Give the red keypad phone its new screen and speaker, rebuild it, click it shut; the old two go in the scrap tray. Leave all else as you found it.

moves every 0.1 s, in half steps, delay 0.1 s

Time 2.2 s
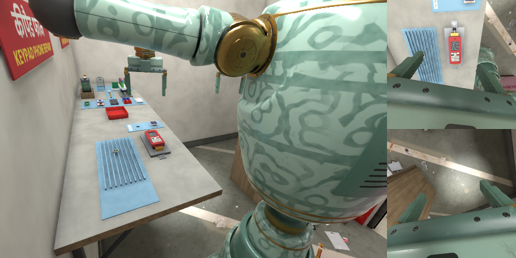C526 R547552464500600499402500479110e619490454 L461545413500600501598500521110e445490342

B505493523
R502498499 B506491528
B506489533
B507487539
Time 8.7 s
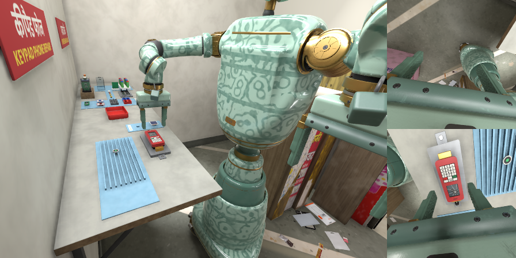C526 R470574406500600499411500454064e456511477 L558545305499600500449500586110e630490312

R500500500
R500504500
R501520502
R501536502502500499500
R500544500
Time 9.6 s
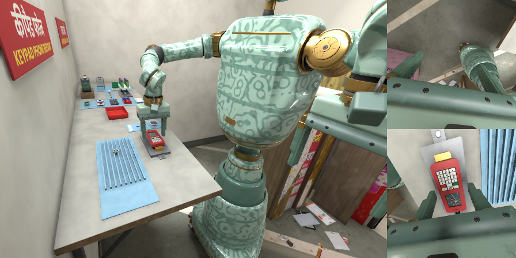C526 R470586406501600500411501454064e457516476 L558545305499600500449500586110e630490312

R500504500
hold
hold
R501498502500500500474
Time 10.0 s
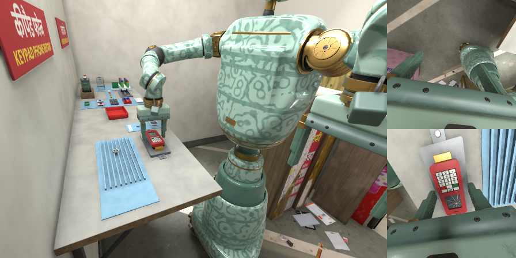C526 R470587406501600500411501454064e458517476 L558545305499600500449500586110e630490312

hold
hold
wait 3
R500490500
R500480500
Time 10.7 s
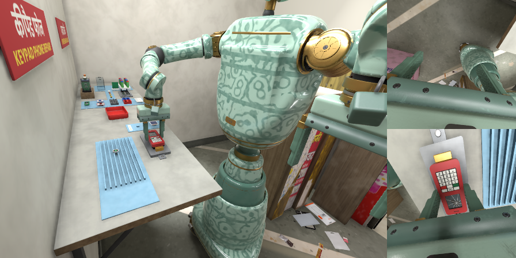C526 R470587406501600500411501454047e458517476 L558545305499600500449500586110e630490312

R500468500
R501456497
R510470481e501492481
R519476457
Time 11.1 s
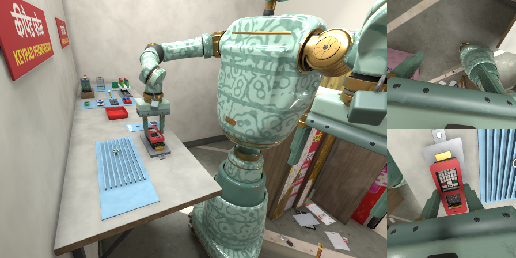C526 R470581406501600500411500454047e457514476 L558545305499600500449500586110e630490312

R531484434
R538490415
R541496407
R540500405
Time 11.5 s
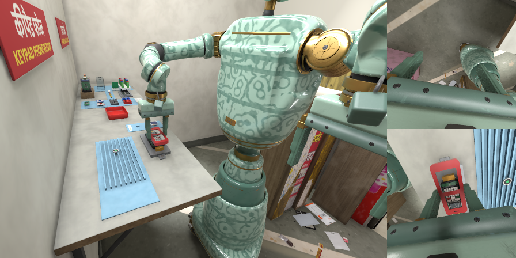C526 R476578392501600501411501454047e460514461 L558545305500600500449500586110e630490312

R539506408
R538516411
R533534425
R523550445
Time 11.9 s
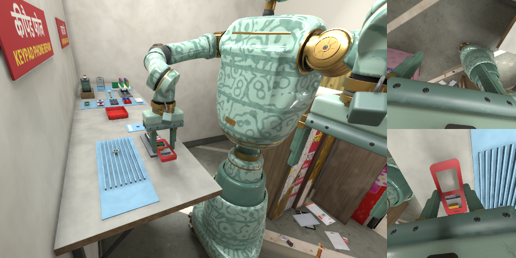C526 R485579371501600501411502454047e470515441 L558545305500600500449500586110e630490312

R512552470
R504542491
R500522500
hold
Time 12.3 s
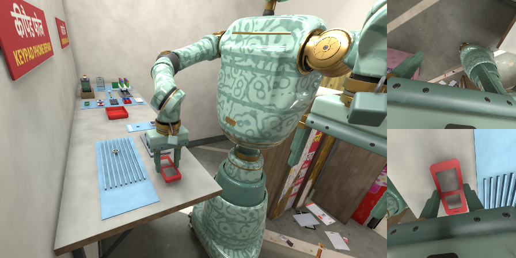C526 R488590363501600501411501454047e478520433 L558545305500600500449500586110e630490312

R500500500
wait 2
R500504500
R500510500
R501512502e504514502
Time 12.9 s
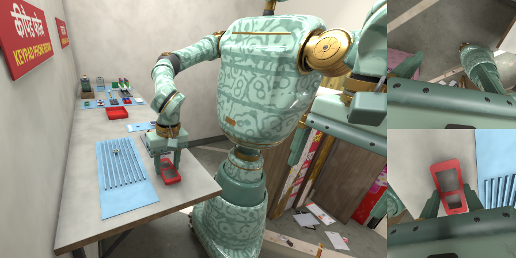C526 R488591363501600500411501454047e479521433 L558545305499600500449500586110e630490312

R499510503498500501510e504514502
R498506501498500501508
R500502500
hold
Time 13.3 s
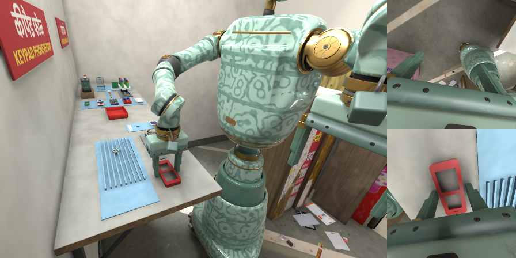C526 R488593363500600500411500454055e480523434 L558545305499600500449500586110e630490312

hold
hold
hold
R501482502
R499464503
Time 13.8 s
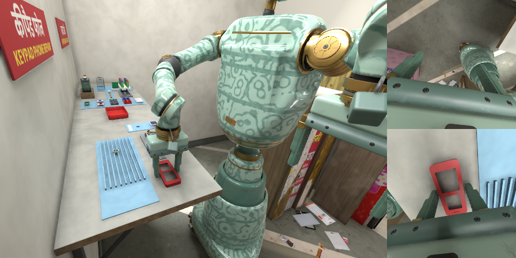C526 R488593364500600500411500454055e480523434 L558545305499600500449500586110e630490312

R495450512
R490444527502500499486
R477452553
R466466577500500500500
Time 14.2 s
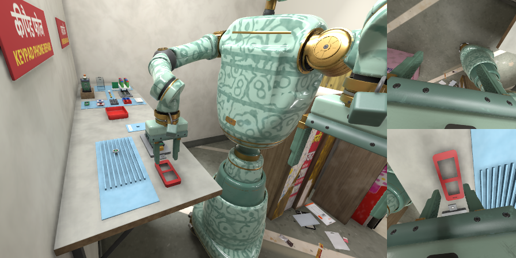C526 R486582368500600500411500454041e475517437 L558545305499600500449500586110e630490312

R460480595
R457492601e451500595
R457500601
R456504600
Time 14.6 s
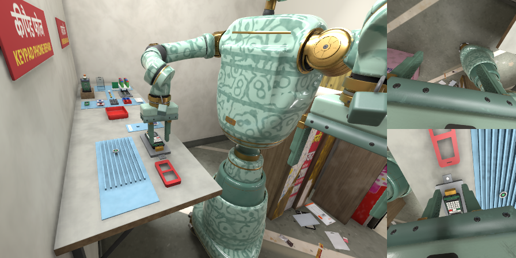C526 R477578388500600499411500454041e462514456 L558545305499600500449500586110e630490312

R458508599
R463514591
R473522564
R485526534
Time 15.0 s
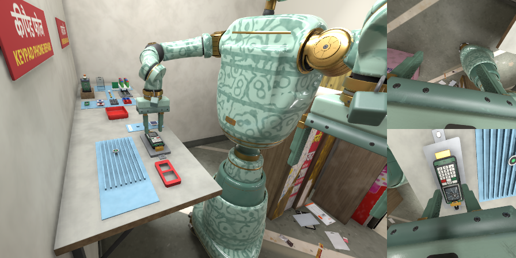C526 R468580408500600499411500454041e457514477 L558545305499600500449500586110e630490312

R495518515
hold
hold
hold
R500508500
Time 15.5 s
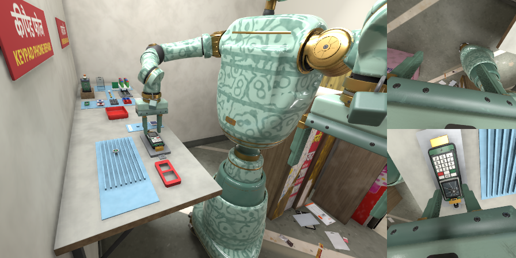C526 R467584411500600500411500454041e457515482 L558545305499600500449500586110e630490312

R500516500
R501512502
hold
hold
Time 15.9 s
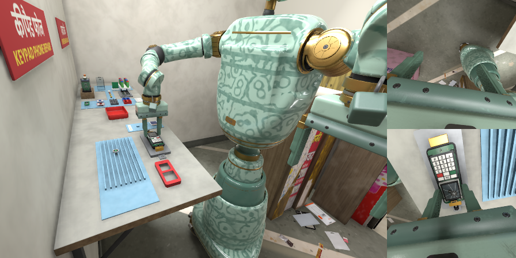C526 R467586411500600500411500454041e457517481 L558545305500600500449500586110e630490312

R500498500500500500497
hold
R500500500500500500497
hold
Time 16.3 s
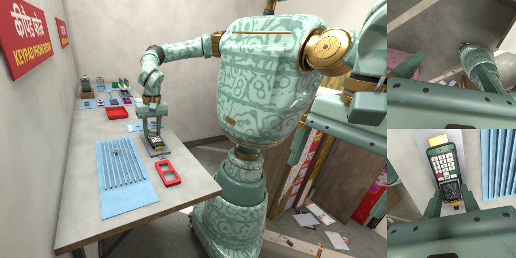C526 R467586411500600500411500454038e457517481 L558545305499600500449500586110e630490312

R501500502500500500497
hold
R500498500500500500497
hold
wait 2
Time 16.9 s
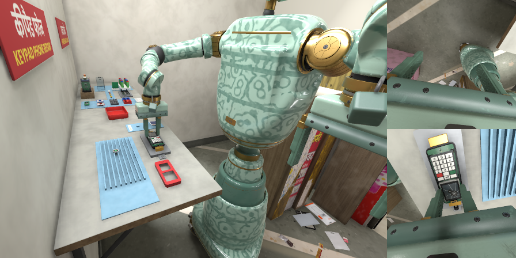C526 R467586411500600500411500454033e457517481 L558545305499600500449500586110e630490312

R503488501
R499478498
R479480491
R459486482
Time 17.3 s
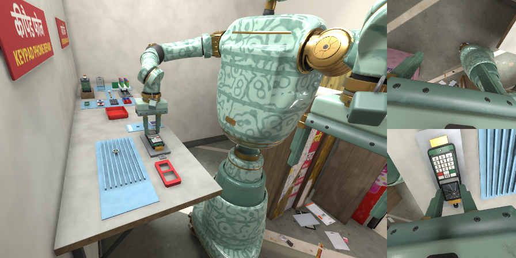C526 R466583411500600500411500454033e457515481 L558545305499600500449500586110e630490312

R437492472
R421498463
R420510461
R427522466
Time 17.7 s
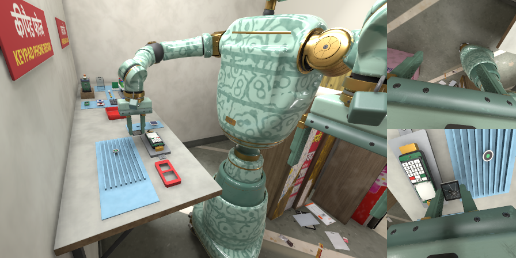C526 R451582404501600500411501454033e457513476 L558545305499600500449500586110e630490312

R454530481
R482530492
R495520499
hold
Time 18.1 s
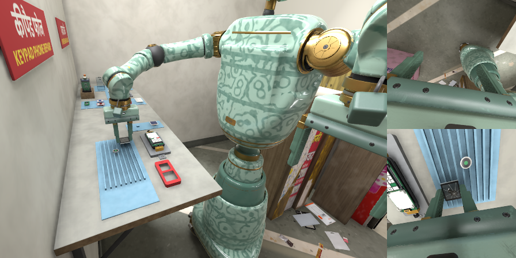C526 R443588400501600500411501454033e459516468 L558545305500600500449500586110e630490312

hold
hold
R500506500500500500490
R499512498
R499512498
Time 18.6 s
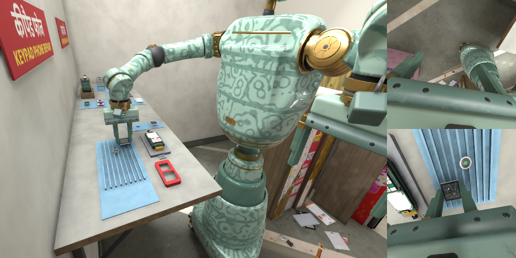C526 R443589400501600500411500454033e459516468 L558545305499600500449500586110e630490312

R500506500500500500510
R501502502500500500506
hold
hold
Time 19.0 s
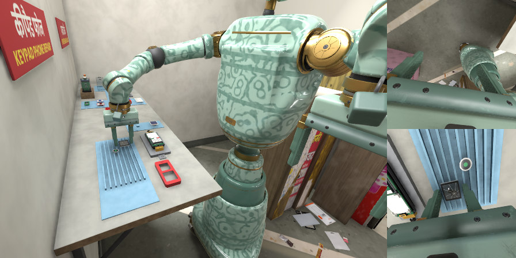C526 R443591400501600500411501454043e459518467 L558545305499600500449500586110e630490312

R500498500
R500492500
R501488502
R506492503
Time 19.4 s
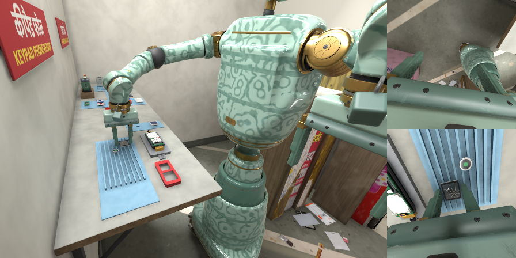C526 R442591400501600500411501454039e459517467 L558545305499600500449500586110e630490312

R510498506
R507504505
R505506504
R507502505
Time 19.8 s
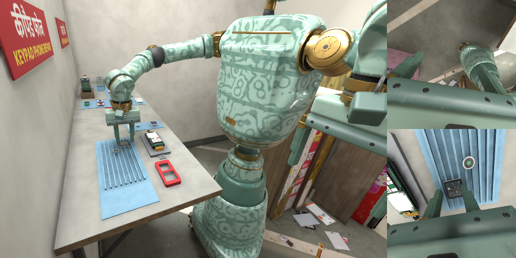C526 R444590400501600500411501454039e459517468 L558545305499600500449500586110e630490312

R513502506
hold
hold
hold
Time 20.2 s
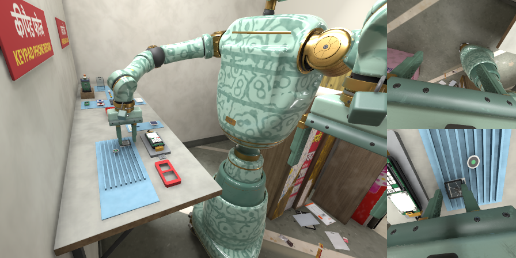C526 R445590401500600500411500454039e459517470 L558545305499600500449500586110e630490312

R503494501
R502484503e497498506
R505470516e493490520
R510466533500500500505
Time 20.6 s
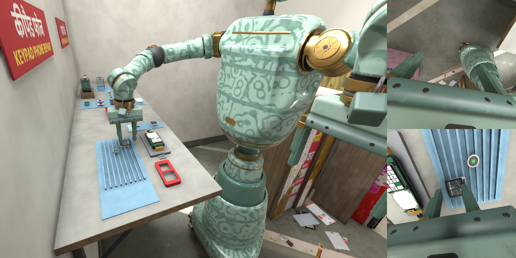C526 R446588402501600500411501454039e458517470 L558545305500600500449500586110e630490312

R518470559
R524482585
R528492599
R530498603
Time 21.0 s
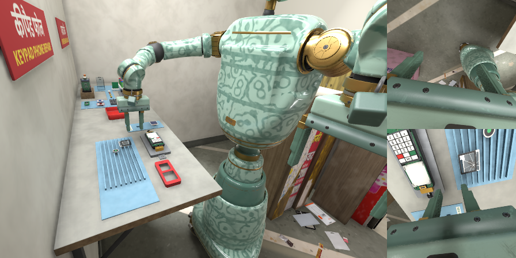C526 R450582417500600500411500454042e456513484 L558545305499600500449500586110e630490312

R530500603
R530502603
R530510598
R527518591
